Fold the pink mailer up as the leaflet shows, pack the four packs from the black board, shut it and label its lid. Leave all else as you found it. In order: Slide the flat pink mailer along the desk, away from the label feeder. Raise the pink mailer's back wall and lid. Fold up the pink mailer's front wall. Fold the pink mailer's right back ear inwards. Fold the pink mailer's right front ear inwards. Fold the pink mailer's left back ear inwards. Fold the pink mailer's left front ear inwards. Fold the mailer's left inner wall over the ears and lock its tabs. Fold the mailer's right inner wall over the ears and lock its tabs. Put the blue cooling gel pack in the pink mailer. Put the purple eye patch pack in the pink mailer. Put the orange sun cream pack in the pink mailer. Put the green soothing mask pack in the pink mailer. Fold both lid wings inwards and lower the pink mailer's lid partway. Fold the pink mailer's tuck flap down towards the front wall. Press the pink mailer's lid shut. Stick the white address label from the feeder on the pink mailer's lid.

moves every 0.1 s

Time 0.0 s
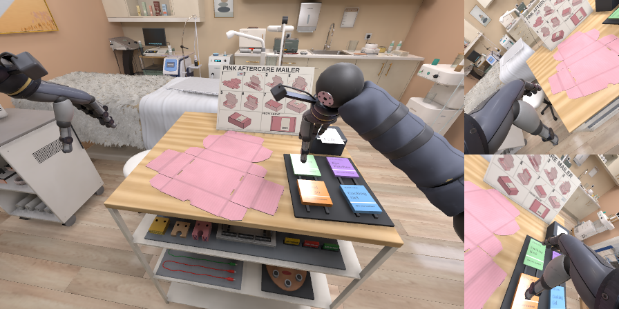C536 R550575359500600500530500595096t515488623i521606624m504606625r487607622l472604602e596563287 L417558348500600500470500405096t515512623i521394624m504394625r487393622l472396602e369562281 E517536

Lt503502500i500497499m500496500r500497499l499498499
Lt515513495i501493497m500485496r498486494l497495497
Lt515518491i502494497m500485495r497486494l496496498
Lt514517490i503494497m501485494r497486493l496496497
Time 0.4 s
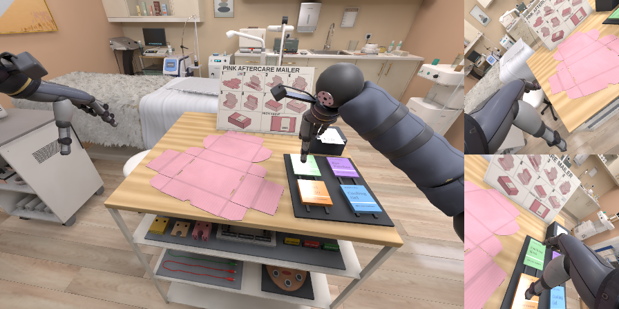C536 R550575359500600500530500595096t515488623i521606624m504606625r487607622l472604602e596563287 L417558348500600500470500405096t527523619i522391623m504381622r486381617l469392600e369562281 E517536

Lt513510492i502494497m501486493r498487492l497496497
Lt510504496m500486492r499487491l498496497
Lt510501498i501494497m500488493r499488490l498495496
Lt511500497i501494497m500492495r499490491
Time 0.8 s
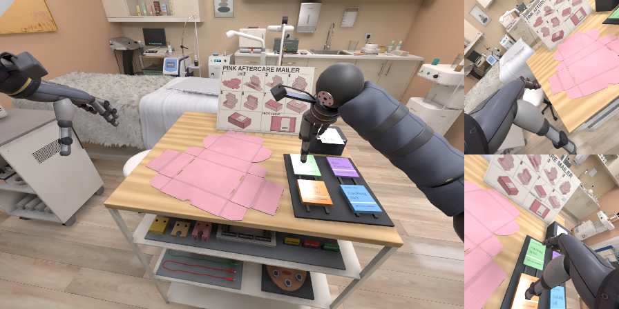C536 R550575359500600500530500595096t515488623i521606624m504606625r487607622l472604602e596563287 L417558348500600500470500405096t544529613i524388622m504362612r483364605l465386595e369562281 E517536

Lt515501494i500494497m500494497r499493494l498496496
Lt514502493i500494497m500495498l498496496
Lt511500495i500494497m500496498r500497498
Lt509499496i501494497m500496497r500497497l499496496
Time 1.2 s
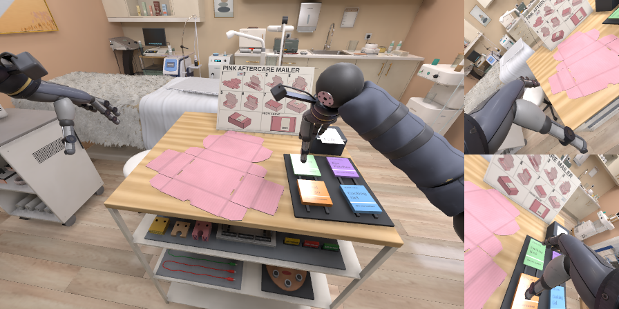C536 R550575359500600500530500595096t515488623i521606624m504606625r487607622l472604602e596563287 L417558348500600500470500405096t560531605i524382618m504356609r483357599l464383592e369562281 E517536

Lt508499497i501494497m500495497l499496496
Rt504498500i500503499m500503500r500503499l499502499 Lt508499496i501494496l499497496
Rt515487495i501507497m500515496r498514494l497505497 Lt509499495i500495496m500496497l499497496
Rt515482491i502506498m500515496r497514494l496504498 Lt511499493i500494496m500495496l499497496
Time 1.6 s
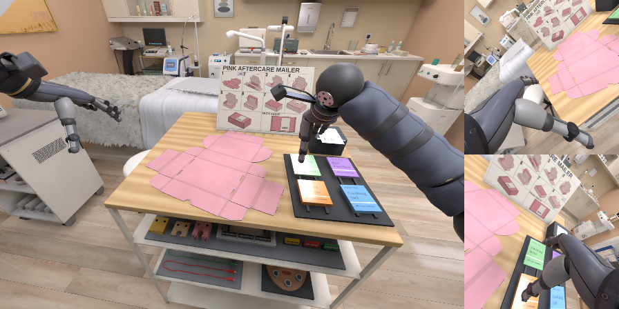C536 R550575359500600500530500595096t525481621i522609623m504616623r486616618l470608600e596563287 L417558348500600500470500405096t572530600i525375614m504350605r483355597l463380590e369562281 E517536

Rt514483490i503506497m501515494r497514493l496504497 Lt509499495i501492494m500496496
Rt513491492i502506497m501514493r498513492l497504497 Lt510498494i501493494
Rt511496496i501506497m500514493r499513491l498504497 Lt511499491i501495495l499497496
Rt509499498i501508495m500513492r499512491l498505496 Lt510501489
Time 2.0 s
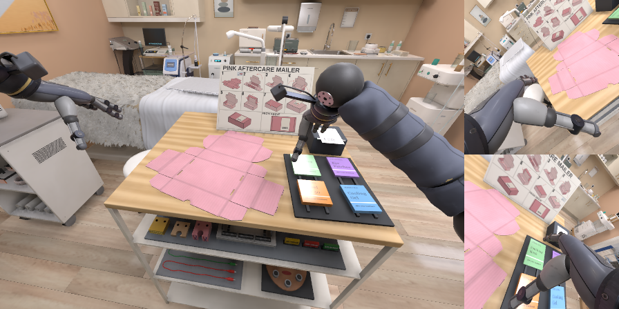C536 R550575359500600500530500595096t541470613i524617619m504634615r484633608l466612597e596563287 L417558348500600500470500405096t586523593i526369610m504347602r483355597l463379589e369562281 E517536

Rt508499497i501507495m500510494r499510491l498504496 Lt510501488i500495496l499497496
Rt514498494i501508495m500507496r499508493l498504496 Lt510499489i500495496
Rt513499495i501511493m500505498l499504496 Lt509498491i500495496l499497496
Rt510500496i501510492m500505497r500503497l498505494 Lt509497489i501495495
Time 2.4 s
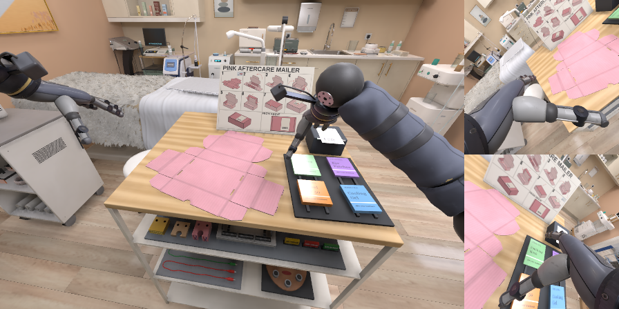C536 R550575359500600500530500595096t555469608i525627613m504644610r483642600l464617592e596563287 L417558348500600500470500405096t598518583i526365606m504347602r483355597l463379588e369562281 E517536

Rt513500493m500505496r500503498l498505494 Lt509499485i501495495l499497496
Rt514500493i500505496m500505496l498505494 Lt508500484i501496495
Rt511501494m500504497 Lt507497487i500496495l498497496
R500498500t510500492m500503497r500500499 L500498500t506497491i500496495l498497496
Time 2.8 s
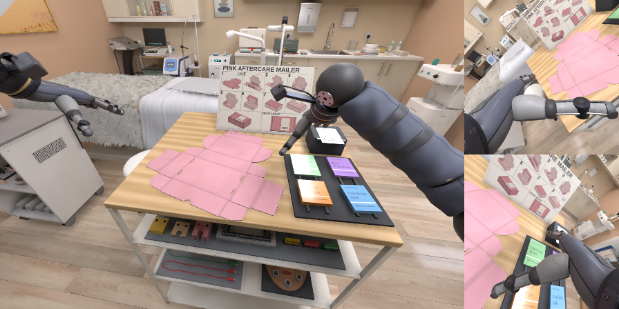C536 R550575359500600500530500595096t571474603i526634608m504650605r483645597l462623585e596563287 L417558348500600500470500405096t609516565i526361602m504347602r483355597l462377586e369562281 E517536

R500494500t511498490i501505495m500503497r500501498e500494500 L500494500t505497493e500494500
R500488500i501505495r499503496e500488500 L500488500t504498490e500489500
R500483499t508501495e500483500 L500483499t504501484i501496495e500485500
R500479499t511503491i500505495e500480500 L500478499t504501484i501496495l501500500e500479500
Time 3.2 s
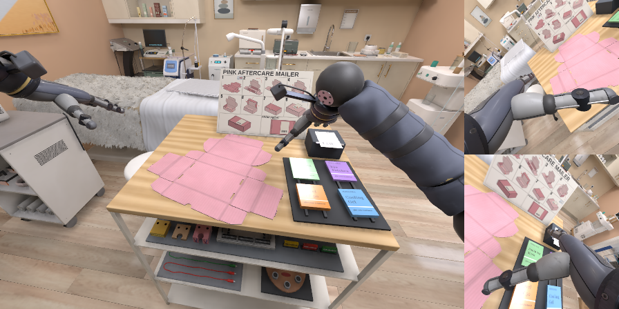C536 R550575359500600500530500595096t583475594i526638604m504653602r482646597l462623585e596563287 L417558348500600500470500405096t616508555i527358599m504347602r483355597l461375582e369562280 E517536

R500474500t511501489i500504495e499476500 L500474500t503498490i501496495e499472499
R500472500t510499487i500504495e499474501 L500473500t503497490e499471498
R500477499t510502489i501504495r500501499e500478500 L501478500t503495487i500499498e500478500
R500479500t509503489e500479500 L501478500t503495487e500479500
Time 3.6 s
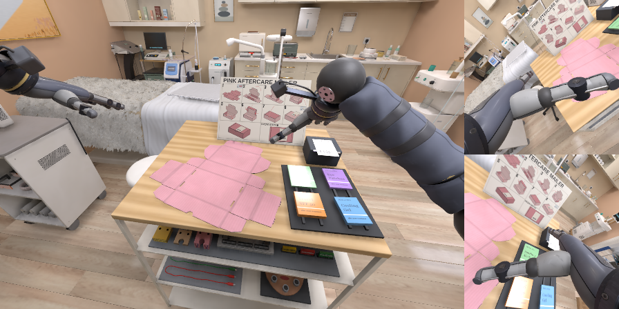C536 R550573359500600500530500595096t600483581i526641600m504653602r482647595l462623585e596564287 L417556348500600500470500405096t621500538i527355595m504347602r483355597l461375582e369561280 E517536

R500479500t508502488i501504495e500479500 L500478500t501498491i499502502e500478500
R500479500t508501486i500504495e500480500 L500479500e500480500
R500480500t507503488i500504495e500480500 L500480499e500480500
R500482500t507504489i500504495r500499501e500482500 L500482500i500501501e500482500
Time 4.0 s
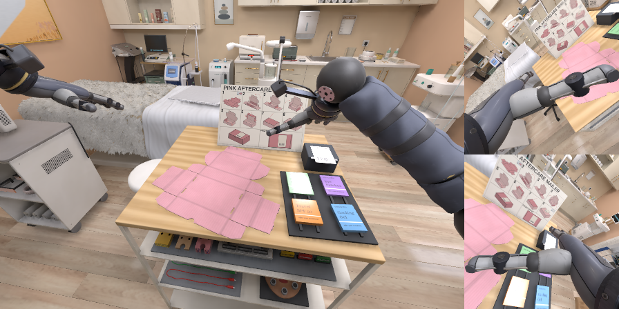C536 R550573359500600500530500595096t610485565i527645596m504653602r482648595l462623585e596563287 L417556348500600500470500405096t622499531i526356596m504347602r483355597l461375582e369560280 E517536

R501483500t506505488e501483500 L500483500e501484501
R500483500t505504487i500501499r500499501e500483500 L500482500e500483500
R500484500t504502487r501498502e500484500 L501484500e500484500
R500484499t503502492e500484500 L500484500e500484500
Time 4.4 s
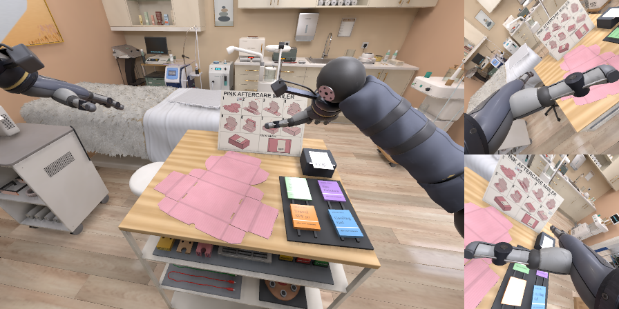C536 R550573359500600500530500595096t617492550i527646594m504653602r482645597l462624584e596563287 L417556348500600500470500405096t622499531i527357597m504347602r483355597l461375582e369560280 E517536

R500484499t502502494r500499501e500484500 L500484500e500484500
R501484500t503504491e500484500 L500484499e500484500
R500484500t503505489e500485500 L501485499e500485500
R500485500t503505490e500485500 L500485500e500486500
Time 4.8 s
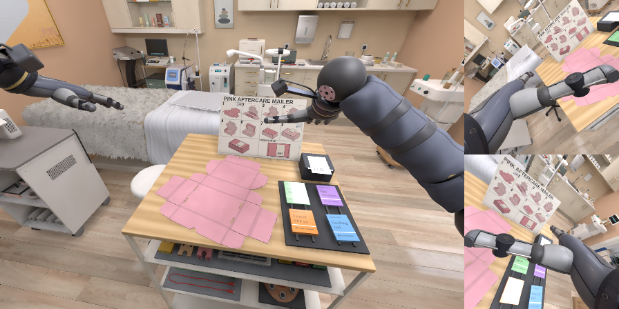C536 R551572359500600500530500595096t620496541i527646594m504653602r482645597l462624585e596562287 L417556348500600500470500405096t622499531i527357597m504347602r483355597l461375582e369559280 E517536

R500485500t502504491e500484500 L500484500e500484500
R500485500e500484500 L500484500e500484500
R500484500e500485500 L500484500e500485500
R500486499e500486500 L500486500e500488501
